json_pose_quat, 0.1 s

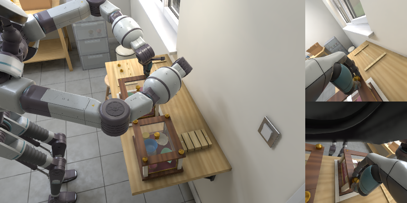R 752 -118 168, 1 0 -100, -81 59 -1, 18, tips 21 39 153, 34 78 155, 9 77 155. L 749 111 168, 0 1 -100, -15 -99 -1, 15, tips 21 -40 153, 34 -76 154, 9 -76 154. Base. Camera 474 -1040 1067, 19 69 -70, 97 -25 1
{"right": {"position": [0.752, -0.118, 0.168], "rotation": [0.003, -0.455, 0.890, -0.002], "gripper": 0.018, "thumb": [0.021, 0.039, 0.153], "index": [0.034, 0.078, 0.155], "middle": [0.009, 0.077, 0.155]}, "left": {"position": [0.749, 0.111, 0.168], "rotation": [0.003, -0.997, 0.075, 0.000], "gripper": 0.015, "thumb": [0.021, -0.040, 0.153], "index": [0.034, -0.076, 0.154], "middle": [0.009, -0.076, 0.154]}, "base": [0.000, 0.000, 0.000]}

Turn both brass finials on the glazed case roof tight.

{"right": {"rotation": [0.002, -0.408, 0.913, -0.002], "gripper": 0.015, "thumb": [0.021, 0.041, 0.153], "index": [0.034, 0.076, 0.154], "middle": [0.009, 0.076, 0.154]}, "left": {"position": [0.750, 0.111, 0.167], "rotation": [0.003, -0.992, 0.127, 0.000], "gripper": 0.001, "thumb": [0.022, -0.052, 0.149], "index": [0.032, -0.069, 0.152], "middle": [0.009, -0.071, 0.152]}}
